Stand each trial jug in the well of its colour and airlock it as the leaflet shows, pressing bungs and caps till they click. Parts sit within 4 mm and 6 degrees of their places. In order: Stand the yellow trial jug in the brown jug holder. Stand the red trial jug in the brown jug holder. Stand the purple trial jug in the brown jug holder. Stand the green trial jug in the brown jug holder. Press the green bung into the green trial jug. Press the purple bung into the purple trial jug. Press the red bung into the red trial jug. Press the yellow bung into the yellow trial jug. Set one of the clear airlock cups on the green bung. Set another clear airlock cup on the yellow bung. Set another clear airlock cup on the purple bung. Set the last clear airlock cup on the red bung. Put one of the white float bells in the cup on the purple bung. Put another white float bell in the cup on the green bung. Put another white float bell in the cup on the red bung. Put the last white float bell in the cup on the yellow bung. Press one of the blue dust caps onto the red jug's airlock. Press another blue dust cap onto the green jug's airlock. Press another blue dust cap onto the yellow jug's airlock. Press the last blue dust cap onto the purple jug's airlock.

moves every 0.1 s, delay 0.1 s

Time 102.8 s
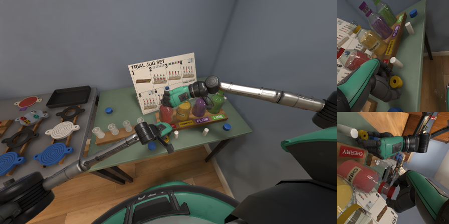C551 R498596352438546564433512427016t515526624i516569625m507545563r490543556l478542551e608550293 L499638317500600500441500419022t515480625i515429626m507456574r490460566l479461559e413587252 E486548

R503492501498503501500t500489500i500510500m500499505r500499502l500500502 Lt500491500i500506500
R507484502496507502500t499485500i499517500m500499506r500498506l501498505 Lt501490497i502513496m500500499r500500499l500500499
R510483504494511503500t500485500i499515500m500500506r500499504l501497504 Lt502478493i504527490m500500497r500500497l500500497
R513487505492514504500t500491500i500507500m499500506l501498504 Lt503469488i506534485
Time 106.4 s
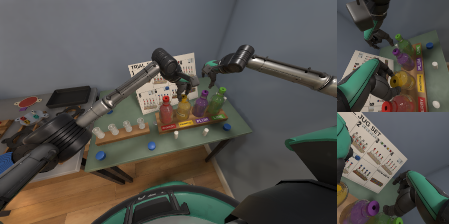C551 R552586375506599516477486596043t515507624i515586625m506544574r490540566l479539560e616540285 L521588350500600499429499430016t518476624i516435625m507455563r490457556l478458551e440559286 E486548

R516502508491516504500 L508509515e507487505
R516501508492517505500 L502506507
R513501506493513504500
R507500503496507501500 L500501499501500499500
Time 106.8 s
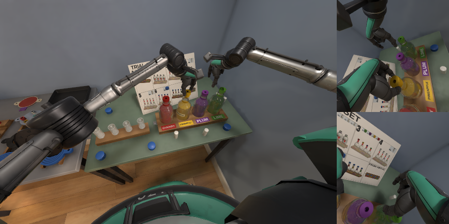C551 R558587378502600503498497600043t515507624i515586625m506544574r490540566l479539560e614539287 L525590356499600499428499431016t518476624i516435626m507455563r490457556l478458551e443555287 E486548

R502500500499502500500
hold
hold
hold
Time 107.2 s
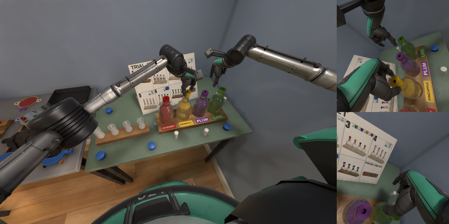C551 R560587378500600500504500600043t515507624i515586625m506544574r490540566l479539560e614540288 L525590356500600500428500431016t518476624i516435626m507455563r490457556l478458551e442556287 E486548

L499500500
L499501502
L498502504t500470489e500496502
R500499500 L498502504e499495502
L498503503e498496501
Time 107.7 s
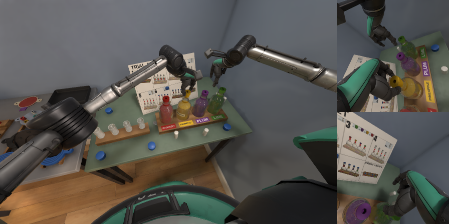C551 R560587378500600500504500600043t515507624i515586625m506544574r490540566l479539560e614540288 L524591356500600500428500431016t517476624i516435626m507455563r490457556l478458551e442555287 E486548

L499504501e498496501
L500505500e498497501
L500505500e499499500
L500506500t502469489e499501500
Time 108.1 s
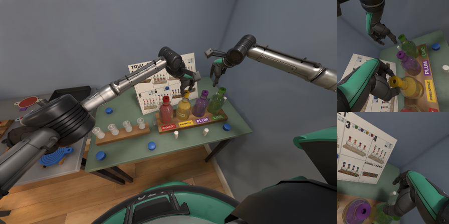C551 R560587378500600500504500600043t515507624i515586625m506544574r490540566l479539560e614540288 L524592357500600500428500431016t516476624i516435626m507455563r490457556l478458551e441554288 E486548

L500505500e499500500
L499507500e499501500
L499508500e499501499
L498509501e499501500
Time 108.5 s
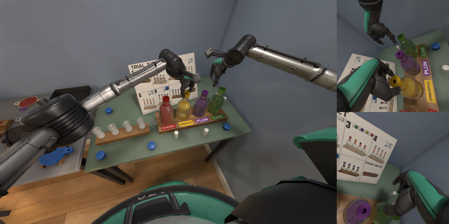C551 R560586378500600500504500600043t515507624i515586625m506544574r490540566l479539560e614540289 L524594357500600500428500431016t516476624i516435626m507455563r490457556l478458551e441554288 E486548

L500506500e499500500
L500505500e499500500
L499507500
L499507500
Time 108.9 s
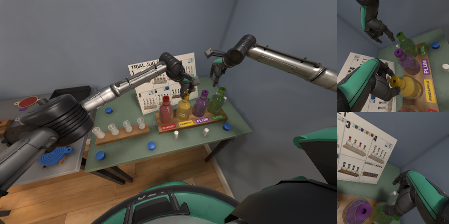C551 R560586378500600500504500600043t515507624i515586625m506544574r490540566l479539560e614540289 L524597357500600500428500431016t516476624i516435626m507455563r490457556l478458551e441554288 E486548

Li505531486
L500500501
hold
hold
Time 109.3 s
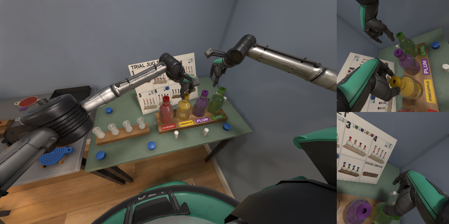C551 R560586378500600500504500600043t515507624i515586625m506544574r490540566l479539560e614540289 L524597357500600500428500431016t516476624i515435625m507455563r490457556l478458551e441554288 E486548

L499501500
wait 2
Lt501483496i503516495
L499502500t500499500i500500501e498496501
Lt500501500i500499500
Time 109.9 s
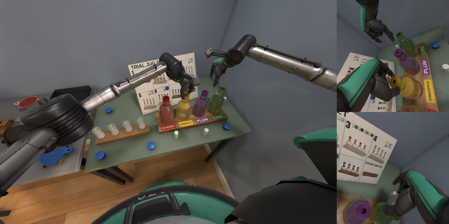C551 R560586378500600500504500600043t515507624i515586625m506544574r490540566l479539560e614540288 L524597357500600500428500431016t516477624i515435625m507455563r490457556l478458551e441554288 E486548

Lt500501500i500499500
Lt500502500i500499499
L499498500t500503500i500498500
L494486498t500508500i500491500m500501504r500502503l501502502e492490502
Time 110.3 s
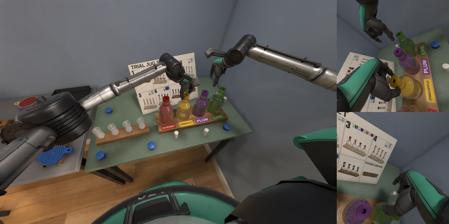C551 R560587378500600500504500600043t515507624i515586625m506544574r490540566l479539560e614540288 L524597357500600500428500431021t516479624i515432626m507455563r490457556l478458551e440552288 E486548

L487474495500499500500t499511500i500485500m500502507r500501503l500501503e483485502
L473471490500498500500t499512500i500484500m499502507r500502506l501502506e469488498
R496500498500499500500 L459476484500498500500t499507500i500490500m499500506r500500504l500501504e457494492
R480499491500495500500 L450486481500498500500t500503500m500499504r500500502e452504485
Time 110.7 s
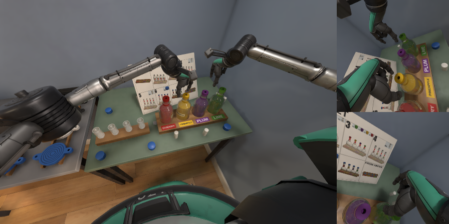C551 R560587378500600500504500600043t515507624i515586625m506544574r490540566l479539560e614540288 L518589355500600500429500430037t515490625i515417626m507457570r490459560l478460555e433548288 E486548

R463500483500491500500 L446494480499497500500r500500502l500500502
R453501478500489500500 L445499480499497500500
R450500476500488500500 L446501480499497500500m500500501r500500502
R449500476500488500500 L447508480499497501500r500500502l501500501
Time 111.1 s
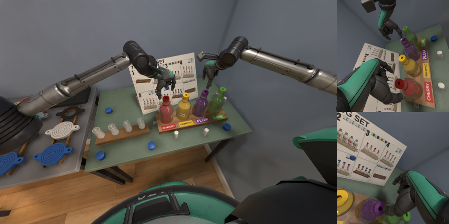C551 R544587371500600500491500600043t515507624i515586625m506544574r490540566l479539560e611541292 L494585346500600501432501427043t515493624i515413626m507456574r490459564l478461558e407551276 E486548

R449501476500488500500 L449515481499497501500l501500501
R449501476499487500500e482506518 L450521481499498500500
R449501476499487500500e482504518 L450523481499498500500r500501501
R449501476500487500500 L450523482500497500500
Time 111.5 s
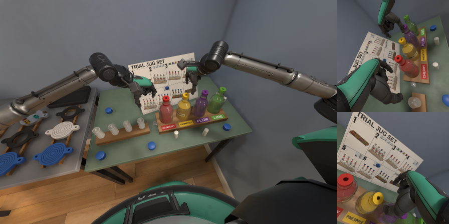C551 R522587361501600500473501596043t515507624i515586625m506544574r490540566l479539560e604544299 L472592337500600500435500424043t515493624i515413626m506456574r490459565l479461559e392554260 E486548

R449503475500487500500 L450523482500497500500
R449504476500488501500 L451523482499497501500e476495460
R450507476500488501500 L451523482499497501500e479492461
R453516478500488500500 L451524482500498500500
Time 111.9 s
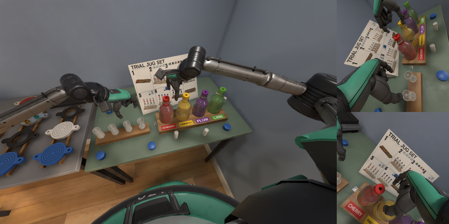C551 R501589350500600500455500590043t515507624i515586625m506544574r490540566l479539560e593549307 L451602330500600500439500421043t515493624i515413626m506456574r490460566l479461559e382552243 E486548

R456525479500489500500 L453524483500498500500
R457529480500490501500 L465523487
R458530480500490501500e470515508 L478521492500498500500
R459532480500489500500 L490514496
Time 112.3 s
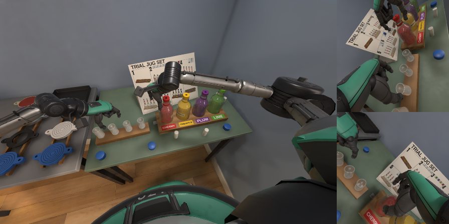C551 R482599341501600500442501581043t515507624i515586625m506544574r490540566l479539560e580556311 L434612323500600500441500419043t515493624i515413626m506456574r490460566l479461559e378551231 E486548

R461532481500490500500
R469529485500492501500
R479524490500495501500
R490514495
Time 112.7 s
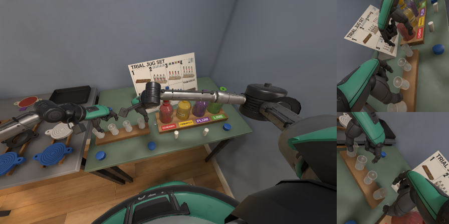C551 R468611334501600499432501573043t515507624i515586625m506544574r490540566l479539560e570561312 L432614322500600501442500419043t515493624i515413626m506456574r490460566l479461559e378551230 E486548

hold
hold
hold
hold
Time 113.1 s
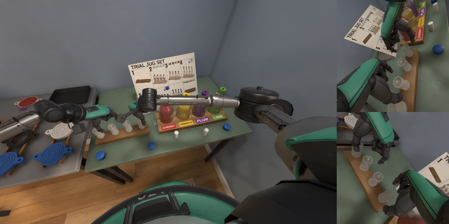C551 R465614333500600499431501572043t515507624i515586625m506544574r490540566l479539560e568563311 L432614322500600501442500419043t515493624i515413626m506456574r490460566l479461559e378551230 E486548

hold
R501509501t500506500i500493500
R502516502t500512500i500488500
R501514501t500512500i500488500
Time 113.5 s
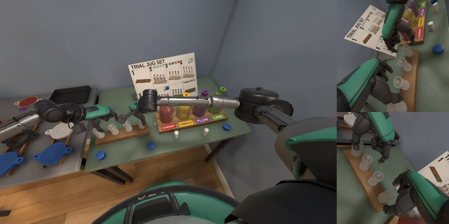C551 R466617333501600499431501572038t515510624i515582625m506544574r490540566l479539560e568563311 L433614322500600501442500419043t515493624i515413626m506456574r490460566l479461559e378551230 E486548

R500506501t500510500i500488500
R500502500t500508500i500489500
Rt500508500i500496500
Rt500504500i500498500
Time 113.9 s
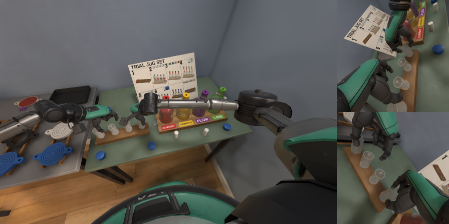C551 R466620334501600499431501572018t515522624i515568625m506543574r490540566l479539560e568565310 L433614322500600500442500419043t515493624i515413626m506456574r490460566l479461559e378551230 E486548

R500497500t501505499i501492498m500500499r500500499l500500499
R500485501t501511497i502483495m500500497r500500497l500500497e501491504
R502470501t501518495i503478493e503485506
R514462501500503500500t501519495i503481494m500500497r500500497l501500497e513483504
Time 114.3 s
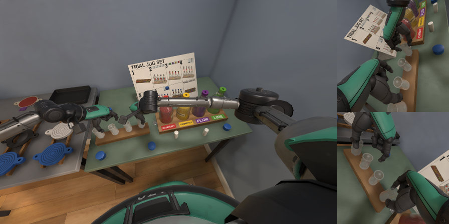C551 R466614334500600500431501572016t515523624i515565625m506544572r490540563l479539557e568562312 L433614322500600500442500419043t515493624i515413626m506456574r490460566l479461559e378551230 E486548

R527461500500506500500t501522494i503480494m500500497r500500497e523484501
R537463500500509500500m500500497l501501498e530484497
R542464501500511500500t502521494m500500497r500500497l500501498e532483494
R543465503500511499500e533482492
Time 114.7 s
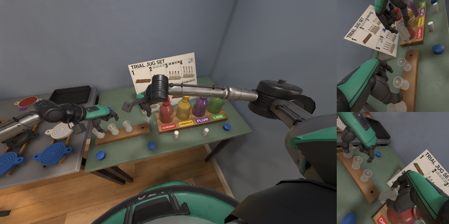C551 R478600334500600500438500579016t515524624i515566625m506544569r490540561l479540555e577557311 L433614322500600500442500419043t515493624i515413626m506456574r490460566l479461559e378551230 E486548

R543466504499511499500m500500497r500501497l500500498e533483490
R544468505499512499500e533482488
R547471507499512499500i503479493m500500497r500501498l500501498e534481484
R549476509500513499500
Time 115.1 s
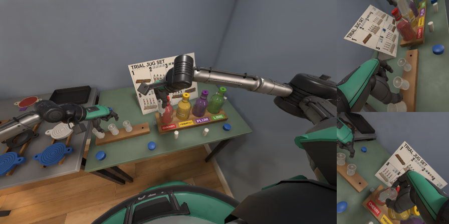C551 R499584336500600500454500589016t515524624i515566625m506544565r490541557l478541552e595547305 L433614322500600500442500419043t515493624i515413626m506456574r490460566l479461559e378551230 E486548

R551480510500514500500
R552482512499514500500m500501499r500501499l500501499
R551482514499513499500
R550482516500513499500
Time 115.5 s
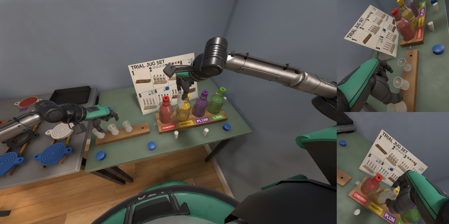C551 R518577341500600500471500596016t515524624i515566625m506544563r490542556l478542551e606543297 L432615322500600501442500419043t515493624i515413626m506456574r490460566l479461559e378551231 E486548

R550482518500514500500r499501500
R550482519500514500500
R549482521500514499500
R547483522500514499500
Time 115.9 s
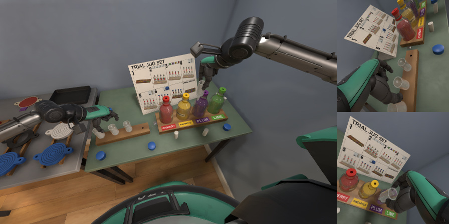C551 R539570349500600500490500600016t515524624i515566625m506545563r490542556l478542551e616537286 L432615322500600501442500419043t515493624i515413626m506456574r490460566l479461559e378551231 E486548

R547485524500514499500
R548491526500514499500
R547497528500514500500
R546500529500514500500
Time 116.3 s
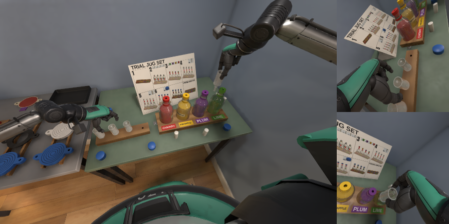C551 R559565359500600499511501599016t515524624i515566625m506545563r490543556l478542551e619534280 L432615322500600501442500419043t515493624i515413626m506456574r490460566l479461559e378551231 E486548

R543502528500513499500
R530509521501509499500
R516516511501505499500
R505513504
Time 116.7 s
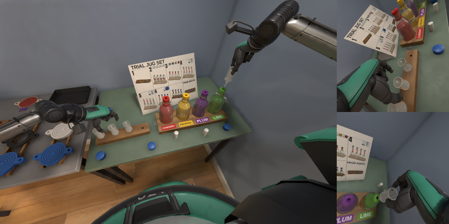C551 R574567370500600499526501596016t515524624i515566625m506545563r490543556l478542551e619534280 L432615322500600500442500419043t515493624i515413626m506456574r490460566l479461559e378551230 E486548

hold
hold
hold
hold
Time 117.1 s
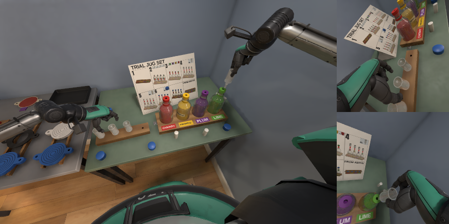C551 R575570370501600500527500596016t515524624i515566625m506545563r490543556l478542551e620534280 L432615322500600501442500419043t515493624i515413626m506456574r490460566l479461559e378551231 E486548

R499502500
R497503500
R496504501t501520495
R498505501
R500505500
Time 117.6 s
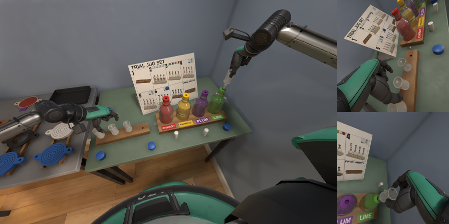C551 R574571371501600500527500596016t515524624i515566625m506545563r490543556l478542551e619535280 L432614322500600501442500419043t515493624i515413626m506456574r490460566l479461559e378551231 E486548

R500505500
R500505500
R500506500
R500506499
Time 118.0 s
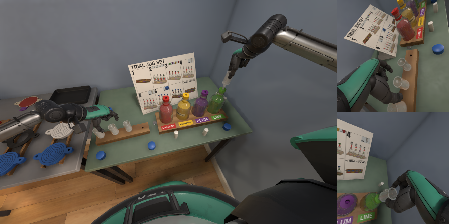C551 R574574371501600500527500596016t515524624i515566625m506545563r490543556l478542551e619535280 L432614322500600501442500419043t515493624i515413626m506456574r490460566l479461559e378551231 E486548

R500505499
R500505500
R500506500
R500506500
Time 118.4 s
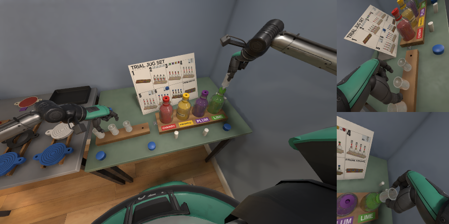C551 R574576371501600500527500596016t515524624i515566625m506545563r490543556l478542551e620535280 L432615322500600501442500419043t515493624i515413626m506456574r490460566l479461559e378551231 E486548

R500505500
R500505500
R500505499
R500500500
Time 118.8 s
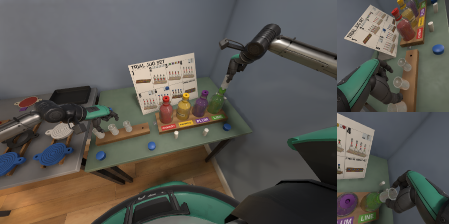C551 R574578371501600500527500596016t515524624i515565625m506545563r490543556l478542551e620536280 L432614322500600501442500419043t515493624i515413626m506456574r490460566l479461559e378551231 E486548

R500499500
hold
hold
hold
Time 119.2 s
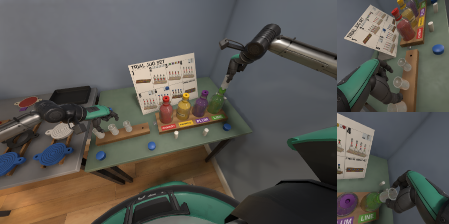C551 R574578371501600500527500596016t515524624i515565625m506545563r490543556l478542551e620536279 L432615322500600500442500419043t515493624i515413626m506456574r490460566l479461559e378551230 E486548

hold
R500501500t500519495i503481494 L501510500i500499500
Rt500509498i501491498 L502518501t500494500i500504500
Rt501500500i500501500 L502516501t500489500i500510500
R499499499t500499500 L500508501t500489500
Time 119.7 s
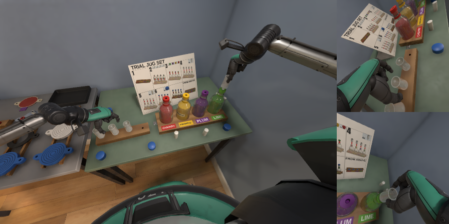C551 R574578371501600500527500596017t514524624i515566625m506545563r490543556l478542551e620536280 L433618323500600500442500419041t515491625i515414626m506456574r490460566l479461559e378552231 E486548

R496488497500498500500t500498500i500501500 Lt500490500i500510500
R490477493500496500500t500498500i500501500 L500500500t500491500i500512500
R478475484500492500500t500496500i500503500 Lt500491500i500512500
R466483475500488501500t500492500i500511500m500499505r500499502l501498502 L500497499t500497500
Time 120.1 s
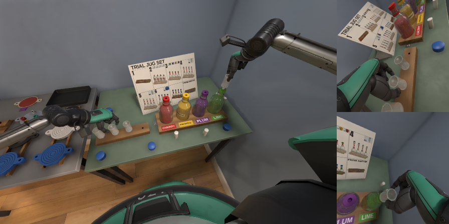C551 R572573369501600500525500597020t515521624i515568626m506545563r490543556l478542551e620535279 L433621323500600500442500419021t515478625i515428626m507456574r490460566l479461559e379553231 E486548

R460500471500485500500t500488500i500515500m500498507r500498506l500499503 L500485499t501497499i501506498
R459514470500485500500t500489500i500514500m500499507r500500505l501498505 L501471500t501488497i502513496m500500498r500500498l500500498
R459522470499485501500m500500506r500500503l500499503 L507459502t502479494i503519493m500500497r500500497
R460523471499485501500r500500502l501498503 L513452505500501500500t502477493i503520493m500500497r500500497l501500497
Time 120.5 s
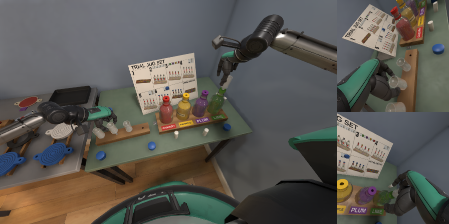C551 R554573356501600500503500600040t515509624i515585626m506543571r490541561l478540555e620535279 L434612323500600501442500419017t515477625i515433625m507456573r490460565l479461558e378550231 E486548

R460523471500485501500r500500502l501499503 L517449506t502477493i503521493m500500497r500500497
R459522471500485501500m500500501r500500502 L520451507m500500497r500500497l501499498
R458522470500484500500t500501500r500500502 L528459510499502500500m500500497r500500497l500500498e506494526
R459523470499485500500l500500501 L536467513t502479494m500500497r500500497l500500498
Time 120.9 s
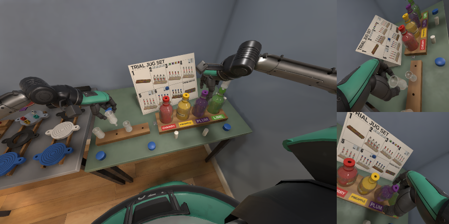C551 R539582345500600500483500599043t515507624i515586626m506543573r490541564l479539558e619538281 L440594325500600501441501419016t515476624i515433625m507456570r490460562l479460556e378548235 E486548

R460523471500485501500r500500501l500500501 L542473516500502500500
R460523471500485501500r500499501e486515517 L546478517500503500500t502478494m500500497r500499497l500499498
R459522470500485500500e484518519 L547479517500503500500
R459522470500485500500 L547479516500503500500t502485496i502515496m500500497l500499498
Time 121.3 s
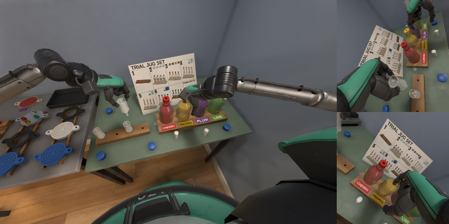C551 R522592332500600500461500592042t515507624i515586626m506543574r490541565l479539559e614544287 L457582332500600500438500422016t515476624i515433625m507456566r490460559l479460553e384548252 E486548

R459522470500485501500 L547479516t501490498i501510498r500499499
R459522470500485501500 L547480517501502499500m500499498l500499499
R460522470500485500500 L547479517501503499500t501489498i502512498r500499499e532488534
R460522471500485500500 L547480517500503500500t501486497i502514497r500499499
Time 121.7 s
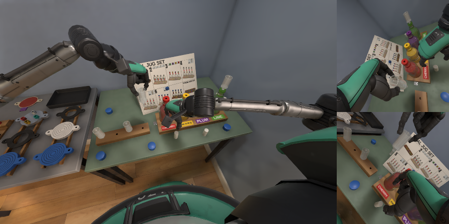C551 R504602320500600500442500581042t515507624i515586626m506543574r490540566l479539559e604555295 L477573339500600500435500424017t515476624i515433626m507456563r490459557l478459551e397546269 E486548

R461521472500485501500e471522513 L547482517501503500500t502484496i503516495r500498499
R465519474500487501500e473517511 L548485517501503500500t502482495i502518494
R479511484500492501500e483511505 L549492517t503479495i503519494
R493503494 L550499518501502499500t503477493i503521493
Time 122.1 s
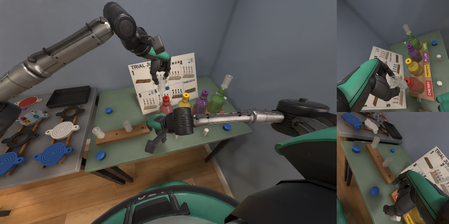C551 R487611306500600500425500566042t515507624i515586626m506543574r490540566l479539559e590565301 L500565347499600500431499427017t515476624i515434625m507455562r490457556l478458551e418539285 E486548

L550503518501503499500
L548505518501503500500
L536509514501502500500t502478494
R500500500 L521512508e519497503
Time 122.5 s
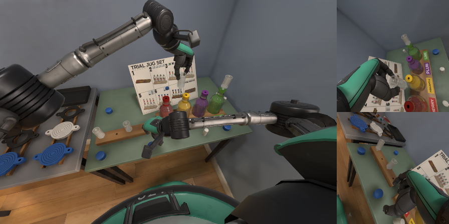C551 R486611306499600500424499566042t515507624i515586626m506543574r490540566l479539559e590566301 L518566354499600500429499430016t515476624i515434625m507455562r490457556l478458551e434538290 E486548

L508508504e506497501
L501502502e500498500
hold
hold
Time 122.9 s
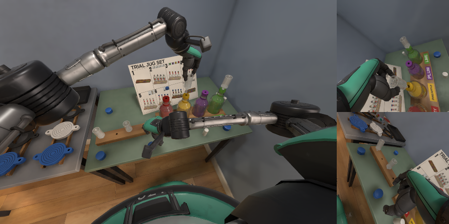C551 R486612306499600500425499566042t515507624i515586626m506543574r490540566l479539559e590566301 L524569357500600500428500430016t515476624i515434625m507455562r490457556l478458551e439536291 E486548

hold
hold
L500501499
L501503499
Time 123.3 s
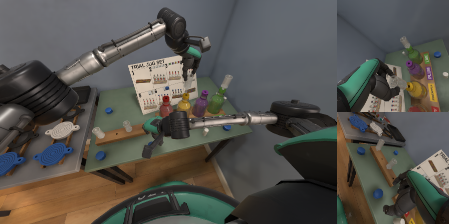C551 R486611306499600500425499566042t515507624i515586626m506543574r490540566l479539559e590566301 L524569357500600501429500430016t515476624i515434625m507455562r490457556l478458551e439536291 E486548

L502505500
L503505500e501498500
L502505500e499496500
L501505500e499496500
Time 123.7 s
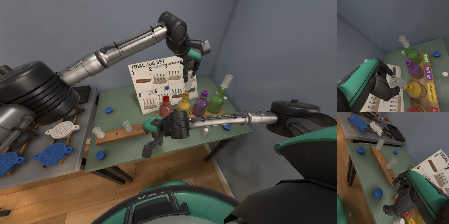C551 R486612306499600500425499566042t515507624i515586626m506543574r490540566l479539559e590566301 L525572357500600501428500430016t515476624i515434625m507455562r490457556l478458551e439537291 E486548

L500506500e499498500
L499504500e498498500
L499505499e498499500
L500505500t502483495i503516495e499499500
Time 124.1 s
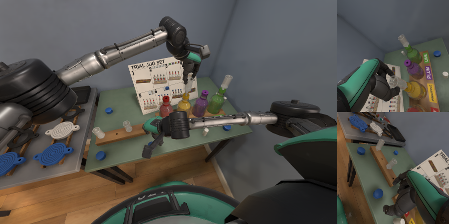C551 R486612306499600500425499566042t515507624i515586626m506543574r490540566l479539559e590566301 L524574357500600500429500430016t515476624i515434625m507455562r490457556l478458551e439536291 E486548

L501505500t502484496i503514496e500499500
L500506500e499500500
L500506499i502515496e499499500
L500505500e499499500
